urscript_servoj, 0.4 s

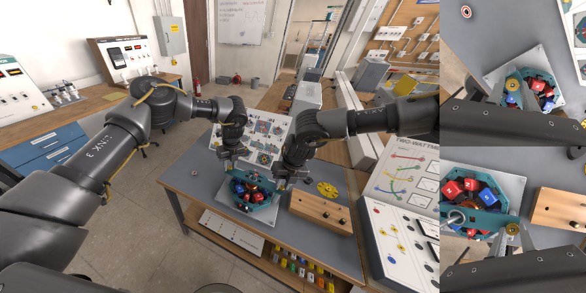R joints 112 17 -126 104 -57 14 -13, 518 -160 132, 0 0 -100, 13 -99 0, 26. L joints 102 2 -114 74 -70 18 13, 584 59 129, 0 -1 -100, 51 -86 0, 32. Torso joints 725. Base. Camera 134 17 630, 75 15 -65, 19 -98 0
servoj([1.9547, 0.2913, -2.2009, 1.8080, -0.9944, 0.2422, -0.2350]) # right
rq_move(194) # right
servoj([1.7776, 0.0348, -1.9905, 1.2859, -1.2242, 0.3154, 0.2288]) # left
rq_move(180) # left
set_torso([0.725])
set_base([0.000, 0.000, 0.0000])

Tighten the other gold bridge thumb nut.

servoj([1.8901, 0.3317, -2.0834, 1.7983, -1.1114, 0.1996, 0.5969]) # right
rq_move(254) # right
servoj([1.8601, -0.0001, -2.1665, 1.3392, -1.0402, 0.4123, -0.5681]) # left
rq_move(254) # left
set_base([0.000, 0.000, -0.0002])
